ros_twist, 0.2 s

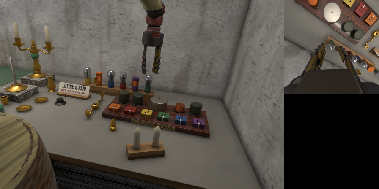R 803 -224 171, -1 0 -100, -57 82 0, 50. Camera -91 -339 423, 90 15 -40, 19 -98 8

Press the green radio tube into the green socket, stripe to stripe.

twist: {linear: {x: 0.029, y: 0.010, z: -0.054}, angular: {x: 0.00, y: 0.00, z: 0.04}}
gripper: {position: 0.050}
